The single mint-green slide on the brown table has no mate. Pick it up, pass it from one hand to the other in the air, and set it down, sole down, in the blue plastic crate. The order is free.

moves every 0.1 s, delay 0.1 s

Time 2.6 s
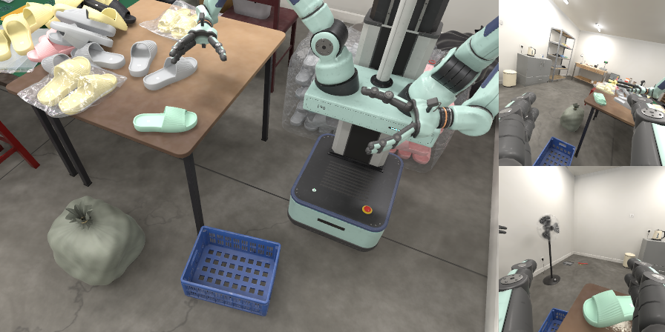C549 R452678544496507400400502504152t500408677i515590678m485590678e507603597 L584666446400507505503467594152t500592677i515409678m485409678e686584471

hold
R497500499502501500500t500504500i500497500m500497500
R493501498505503500500t500507500i500493500m500493500
R489502497509506499500t500509500i500490500m500490500
R487503495512508498500t500504500i500501500m500501500
R488504494514509497500t500506502i500496501m500496501
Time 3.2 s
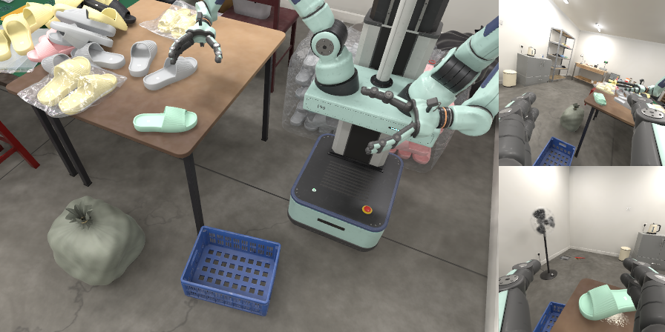C549 R449679543491516402401502510142t500417677i515581679m485581679e509601595 L584666446400507505503467594152t500592677i515409678m485409678e686584471

R490506493516510496500t500498500i500499500m500499500
R494508492517511495500t500501499i500497499m500497499
R501509490516511494500t500502499i500498499m500498499
R506509490516511494500t500501500i500499500m500499500
R508509490515511493500t500511502i500492502m500492502
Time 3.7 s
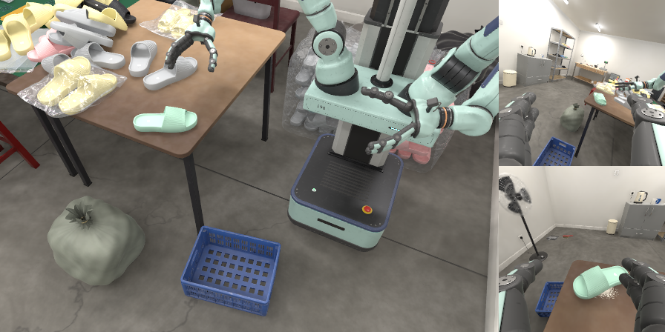C549 R446684539476544413404506529137t500420677i515580678m485580678e520590587 L584666446400507505503467594152t500592677i515409678m485409678e686584471

R509508490515512492500t500500499i500499500m500499500
R508508489514513492500t500501500i500498500m500498500
R507508489513514492500t500507501i500494501m500494501
R507510489512514492500t500501500i500500499m500500499
R506510488510515493500t500496499i500503499m500503499
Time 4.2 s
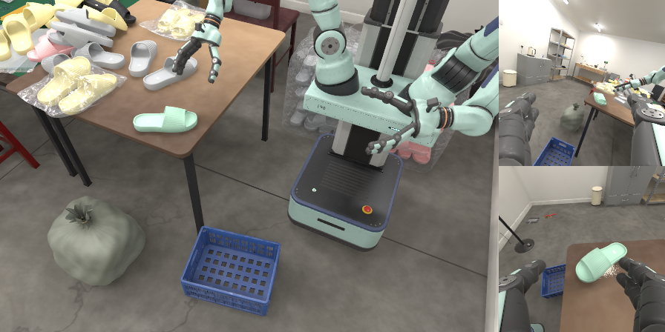C549 R449689533467567433415510552124t500427678i515574679m485574679e535581582 L584666446400507505503467594152t500592677i515409678m485409678e686584471

R505510487509517494500
R503511487508518495500
R501511487506519497500
R500511488504518498500
R500510490503516499500
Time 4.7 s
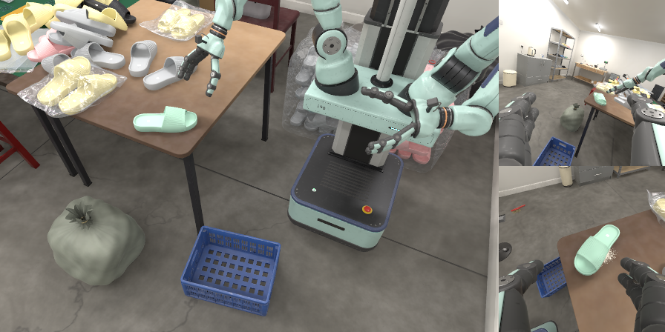C549 R451696527456578455437508577135t500420677i515578678m485578678e541579580 L584666446400507505503467594152t500592677i515409678m485409678e686584471

R499508491503514500500
R500507494502511501500
R499504496501507501500
R499503497500505501500
R499503497500505501500
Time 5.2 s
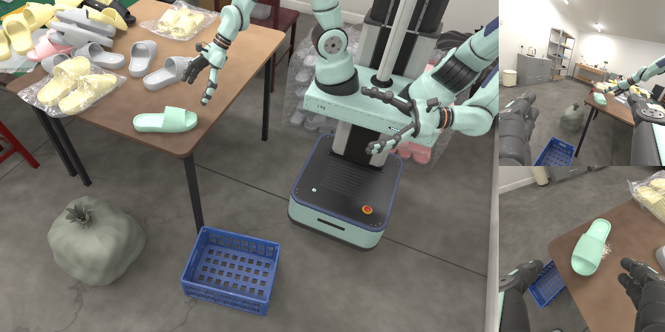C549 R450699524448579468454505589135t500420677i515578678m485578678e538579578 L584666446400507505503467594152t500592677i515409678m485409678e686584471

R499503496500505502500
R499503497501505502500
R499502497501505501500
R498504496501507501500
R497508492500512503500
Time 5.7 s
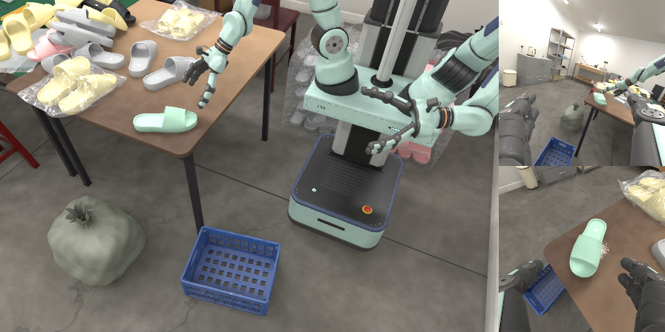C549 R449701522443578474463504593135t500420677i515578678m485578678e536580578 L584666446400507505503467594152t500592677i515409678m485409678e686584471

R495511490501516505500
R493512490501517506500e475511481
R493512492501515505500e476511478
R494511493501513505500
R496509495501509504500
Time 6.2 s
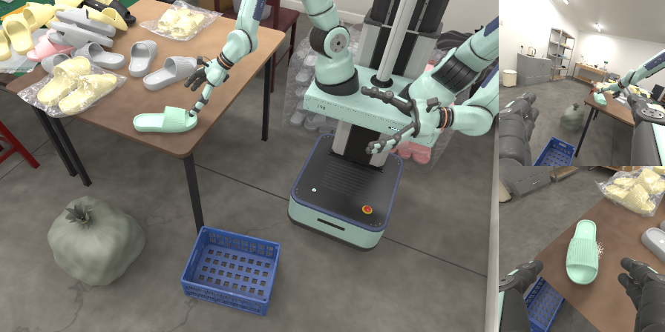C549 R446706518433574491488501599135t500420677i515578678m485578678e525585571 L584666446400507505503467594152t500592677i515409678m485409678e686584471

R498504499500505502500
R500501500
hold
hold
R494508500t500503500i500498500m500498500
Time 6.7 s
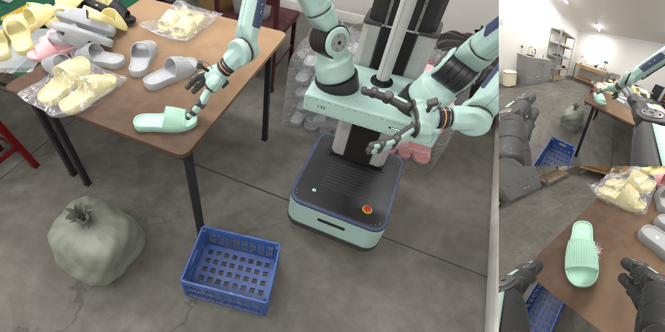C549 R445708518431572496494500600135t500420677i515578678m485578678e521587567 L584666446400507505503467594152t500592677i515409678m485409678e686584471

R488517501t500507500i500495500m500495500
R483527501t500509500i500491500m500491500
R482532500500501501500t500510500i500490500m500490500
R485532500i500489500m500489500
R488529500t500506500i500489500m500489500
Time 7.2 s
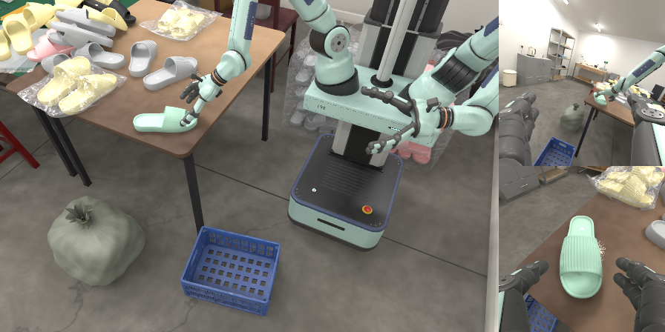C549 R438720518430572497495500600114t500431677i515568678m485568678e511594562 L584666446400507505503467594152t500592677i515409678m485409678e686584471

R493523500500500500500t500505500i500489500m500489500
R496516500t500506500i500489500m500489500
R498508500t500507500i500489500m500489500
Rt500508500i500489500m500501500
Rt500496500i500489500
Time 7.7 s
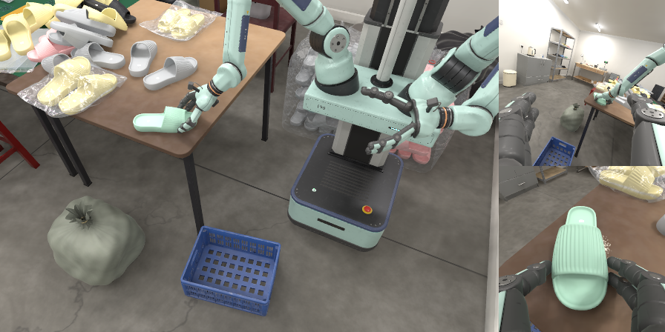C549 R435729518430572497495500600091t500438677i515551678m485554678e503601558 L584666446400507505503467594152t500592677i515409678m485409678e686584471

R500501500t500499500i500499500m500499500
Rt500509500i500495500m500491500
Rt500521499i500491499m500485499
Rt500526498i500484497m500483498
Rt500523498
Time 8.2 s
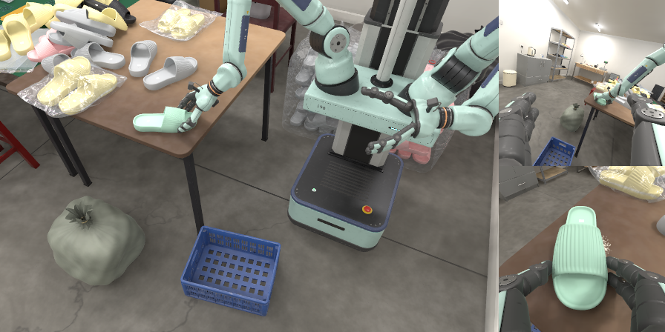C549 R435729518430572497495500600087t500441677i515548678m485553678e503602558 L584666446400507505503467594152t500592677i515409678m485409678e686584471

Rt500524498i500480497m500480498
hold
R500498500t500523497i500480497m500480498 L499500500t500498500i500502500m500502500
R500491499 L495503501499501500500t500495500i500505500m500505500
R501482499500499500500 L490506501498502499500t500492500i500508500m500508500
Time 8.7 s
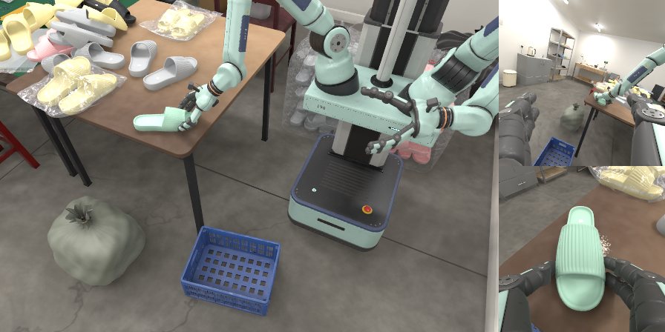C549 R435729518430572497495500600076t500447676i515542678m485547678e503601558 L584666446400507505503467594152t500591677i515411678m485411678e686584471

R505472497500497500500 L486509502497503498500t500490500i500510500m500510500
R510467494500493501500 L482511503496504497500t500490500i500510500m500510500
R516471490500488502500t500524497i500481497m500481498 L477513503494506497500t500491500i500510500m500510500
R521479487501483502500 L474515502493507496500t500493500i500510500m500510500
R522489485501481502500 L474516503492508495500t500494500i500510500m500510500
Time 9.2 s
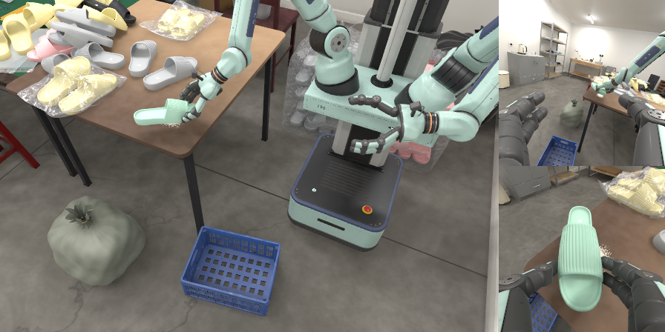C549 R441715514430571488482499598067t500451676i515538678m485543678e513592564 L574672447402512513510474596126t500575677i515427678m485427678e678586466

R522496486501481502500 L474515503492508495500t500494500i500510500m500510500
R521502487501481502500 L475515503492508495500t500493500i500504500m500504500
R519504487501480502500 L476515503491508495500t500493500i500503500m500503500
R518506488501480502500 L478513503491508495500t500499500i500504500m500504500
R517507489500481502500 L478512502492508494500t500503500i500501500m500501500
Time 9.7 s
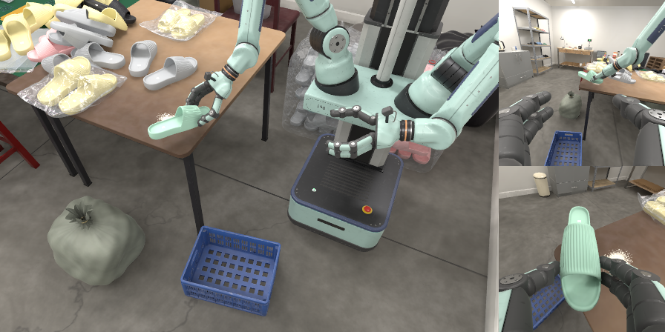C549 R452714506436569465448495586061t500454676i515535678m485540678e518589569 L561681449406523525523488597106t500565677i515437678m485437678e666590460

R517508489500481501500t500523495i500481495m500482496e493506510 L478512502492508494500t500500499
R515508490501480502500 L479513502491508495500t500498500i500501500m500501500
R515508490501480502500 L480512503491508495500t500489500i500508500m500508500
R515508489500480502500 L480512503491508495500t500498500i500500499m500500499
R514508490500481502500 L480512503492508495500i500498500m500498500
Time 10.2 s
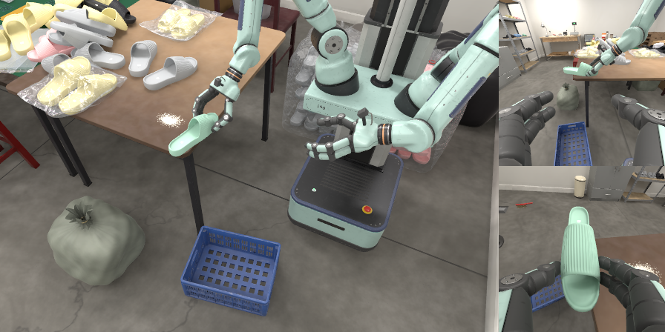C549 R461719500450568446422492562057t500455676i515533678m485537677e514592573 L549688451414537535537500593097t500561677i515442678m485442678e655593459

R514509490501481502500 L480512503492509495500t500503500
R514509490501480502500 L480513502491509495500
R513509490500480502500 L480513502491508495500
R513510490500480502500 L479513503491508495500
R514510489501480502500 L479513503492508495500
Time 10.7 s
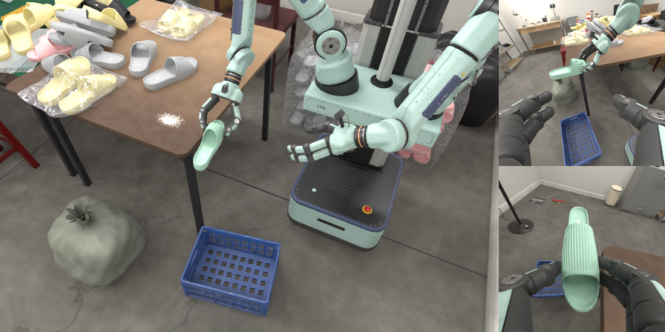C549 R468724495469567432406487531056t500456676i515533677m485536677e508597577 L539695452424550541553510585103t500564677i515438678m485438678e643596459

R514510489501481502500 L479513503492508495500
R515510489501481502500e484518513 L480514503491508495500
R514510490500481502500e484518512 L479514504491508495500
R513510491500482502500e487514500 L479515505492508495500
R515511489501481501500e489510488 L479516504492508495500
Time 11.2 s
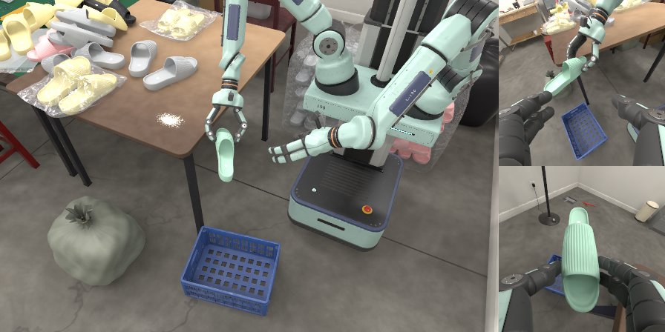C549 R476729489491567427401483496056t500456676i515532677m485536677e501605582 L528703454436563544566517573103t500564677i515438678m485438678e630601462

R517511487501481501500e489510484 L478518504492508495500
R517513487501481502500e488511484 L477519506492508496500
R518514487501480502500e488512481 L477521507492507496500
R518514486501481502500 L480520505493506496500
R519514486501483502500 L484519505494505497500
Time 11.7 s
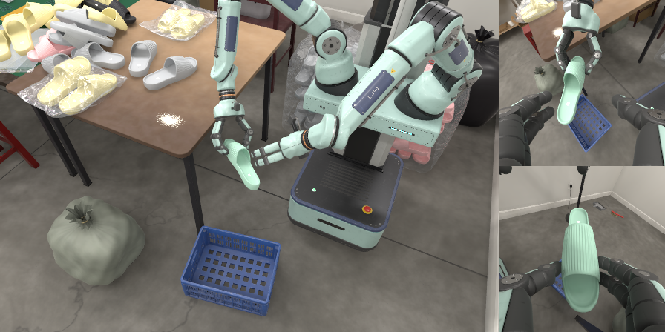C549 R486736482515569429409481462055t500456676i515532677m485536677e494611574 L516714457448574543578520560103t500564677i515438678m485438678e614609467

R517513487501486502500 L489516504496503498500
R515511489501489501500 L492512503497502499500e488508506
R510507493500494500500 L496506501e493504505
L499503501
L500500501
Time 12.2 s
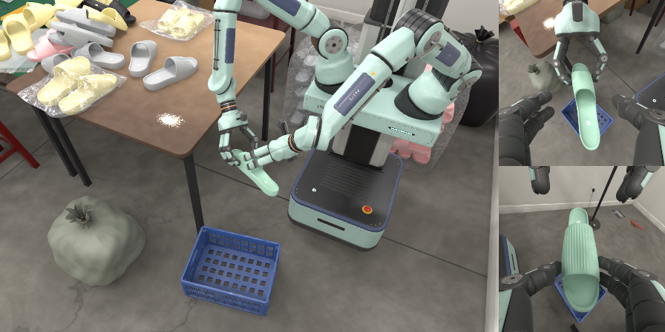C549 R493742477527570434419479445055t500456676i515532677m485536677e490616565 L512720459453578541581521555103t500564677i515438678m485438678e606615470

hold
Lt500496500
L498507503t500493500i500504500m500504500
L494516506501499501500t500490500i500507500m500507500
L490527508502498501500t500490500i500510500m500510500
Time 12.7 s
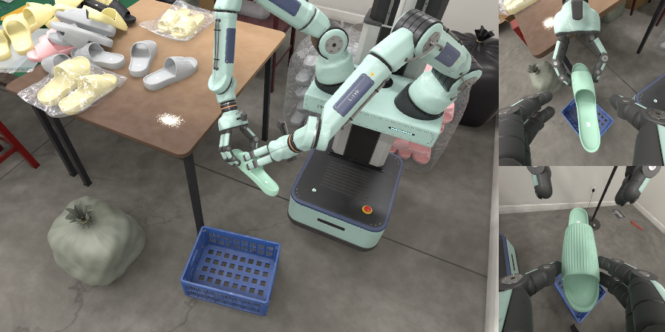C549 R493742477527570434419479445055t500456676i515532677m485536677e490616565 L511722460452578541581521555096t500559677i515440678m485440678e605616470

Rm500487498 L488534509502497501500i500511500m500511500
L488534508t500496500i500512500m500512500
L490530505501498501500t500496500i500512500m500512500
L492524503t500493500i500512500m500512500
L494518502t500491500i500511500m500511500
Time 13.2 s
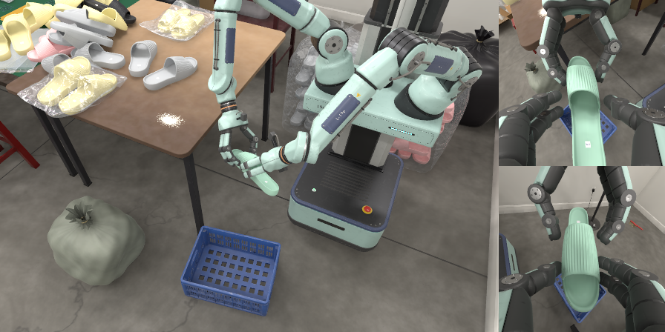C549 R493742477527570434419479446055t500456676i515532677m485536677e490616565 L505739463450576541579520558069t500549677i515457678m485457678e599627467

L497510501t500489500i500511500m500511500
Lt500489500i500511500m500511500
L500501500t500501500i500501500m500512500
Lt500493498i500506498m500504498
Lt500484496i500511497m500508497
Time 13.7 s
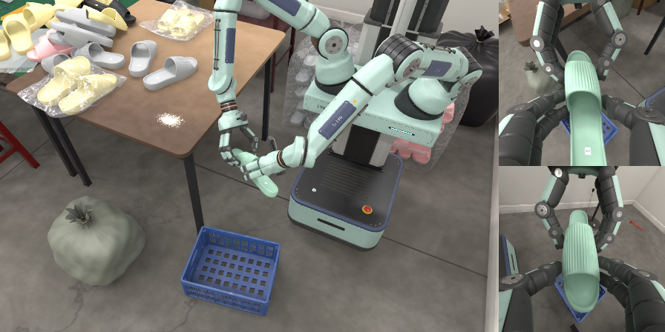C549 R493742477527570434419479446054t500457676i515532677m485535677e490616565 L504742464450576541578520559052t500543678i515466679m485470679e598631467

Lt500474493i500516495m500513495
Li500517495m500515495
Li500518495m500516495
Rt500522495i500481495m500485497
hold
Rt500518496i500484496m500488498
R500500500t500508499i500494499m500495499
R500501500t500499500i500501500m500501500 L500501499
Ri500501500m500501500
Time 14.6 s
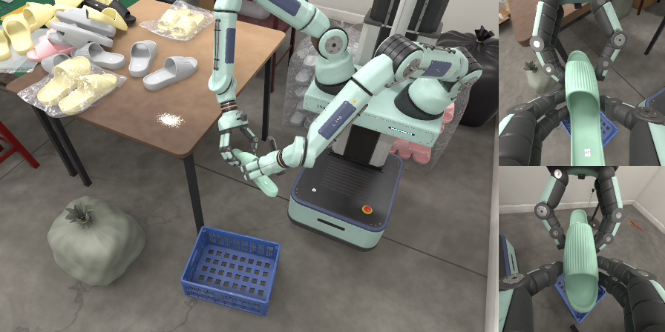C549 R493742477526570434419479446051t500459676i515531677m485533677e490617565 L504743464450576541578520559045t500538676i515469678m485471677e598631467

Rt500500499i500501500m500501500
Rt500500499i500501500m500501500
Rt500499500i500502500m500503500
Rt500495500i500508500m500508500
R500499500t500490500i500515500m500513500
R501492503t500489500i500516500m500513500 L500504498
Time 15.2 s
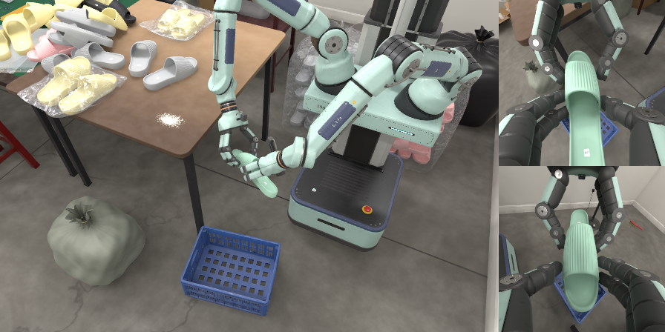C549 R493742477527570434419479446060t500454676i515536678m485538677e490617565 L503743464450576541578520559047t500539676i515468678m485470677e598631466

R501483506t500489500i500514500m500513500 L500510495
R503473507t500490500i500512500m500512500 L499517492500497500500e495513498
R506465507t500489500i500512500m500512500 L496521491501493499500
R511459504t500489500i500512500m500511500 L495523492502488498500
R515455500t500488500i500512500m500511500 L494521491503484498500
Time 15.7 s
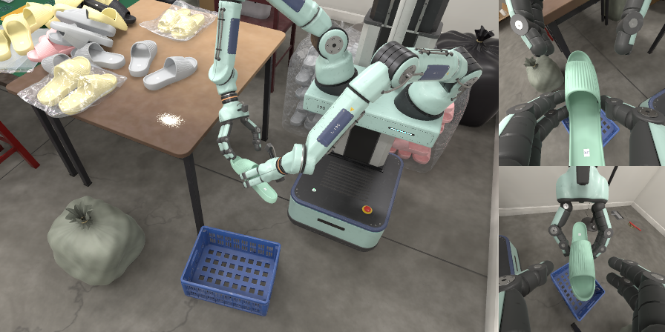C549 R494732480526570434419479446098t500437676i515557678m485558678e497607567 L503750461449576539576519562047t500539676i515468678m485470677e596637466

R520455495t500489500i500511500m500511500 L493519492504482498500
R523456491i500509500m500509500 L493517494503482497500
R525458488 L493517495503482497500
R526460486 L492516495503482498500
R526464485t500501500 L491515494503482498500
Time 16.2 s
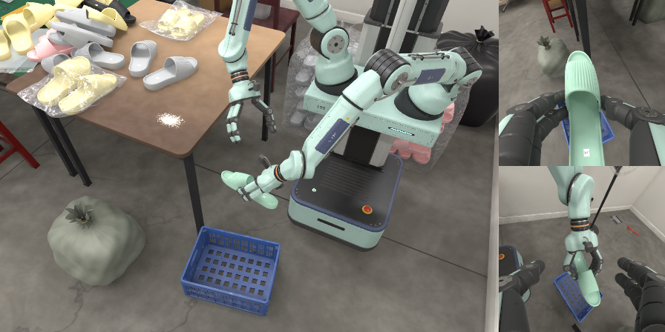C549 R505708477526570434419479446127t500423676i515573678m485573678e517590569 L499760457442577527554511583047t500539676i515468678m485470677e593642466

R523468485 L491514495503483497500
R519475487 L490514496503483497500
R515482490 L490516495503482498500
R509490494 L489517495502483498500e489513513
R504496497 L489516494502485498500e488514516
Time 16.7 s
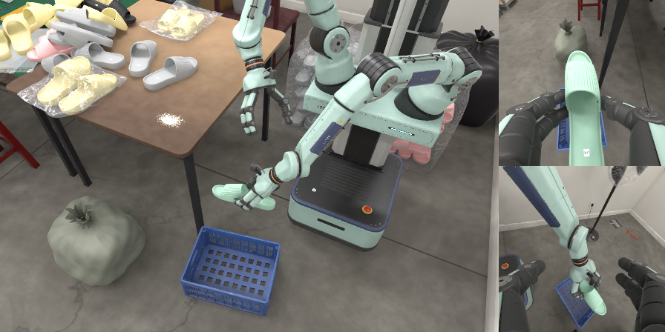C549 R516693470526570434419479446127t500424676i515574678m485573678e530583572 L494769454439579513525503597047t500539676i515468678m485470677e589647470

R500499500 L490514496502488499500
L491512496501491499500
L494507497500495500500
L497502499500498500500
hold
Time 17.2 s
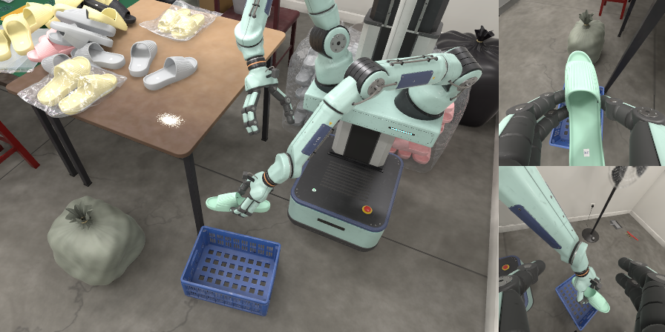C549 R517692469527570434419479446127t500424676i515574678m485573678e530582572 L489776451440580503506500600047t500539676i515468678m485470677e584655476

hold
hold
R500501500 L500501500
R500504500e500505501 L500504500e500504499
R500508500e500509501 L500508500e500507500
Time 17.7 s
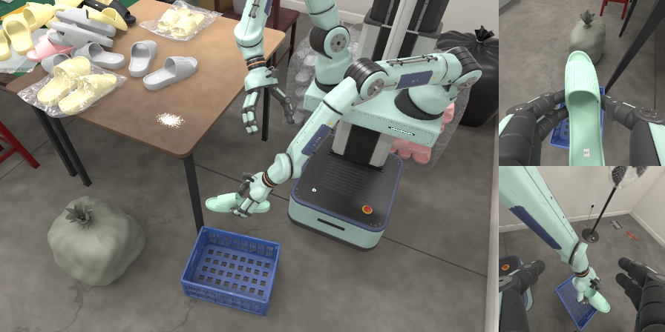C549 R517692469527570434419479446127t500424676i515574678m485573678e530582572 L489776451440580503505500600047t500539676i515468678m485470677e584655477

R500511500e501512501 L501511500e500510500
R501514500e501515501 L500513500e500513500
R501518500e501518501 L500517500e500517500
R500521500e500521500 L500521500e500520500
R500523500e498522499 L500523500e500523499
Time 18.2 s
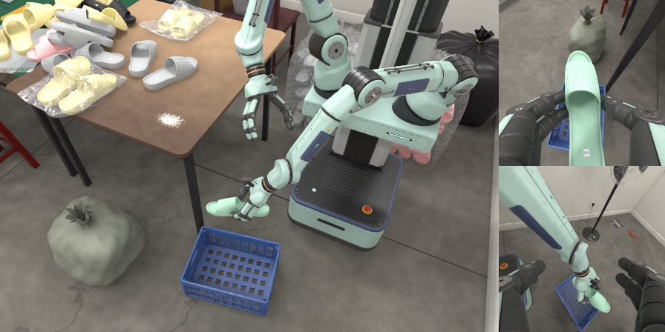C549 R517700469527570434419479446127t500424676i515574678m485573678e530589572 L489784451440580503505500600047t500539676i515468678m485470677e584662477

R500526500e496523498 L500526500e500525498
R500525500e497522499 L500525500e500524498
R500522500e499521500 L501522500e500521499
R500519500e501520501 L500518500e500519500
R501519500e501520500 L500519500e500519500
